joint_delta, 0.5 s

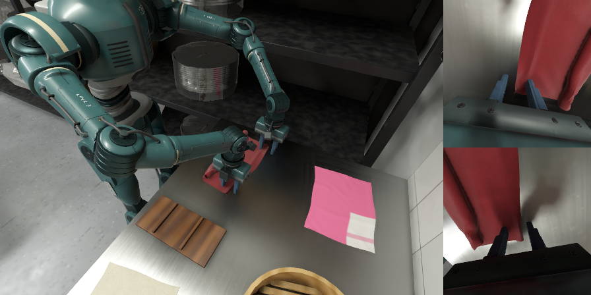R joints 73 21 -100 79 -103 71 -19, 482 -81 873, -1 0 -100, 98 -18 -1, 39. L joints 80 21 -113 64 93 -64 124, 542 150 873, -2 1 -100, -98 17 2, 39. Torso joints 499. Base. Camera 646 -554 1522, -28 67 -69, 91 41 3

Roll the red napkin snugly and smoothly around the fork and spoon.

R496506495522490497520463 L503515489534491511521461 T501 B500500500
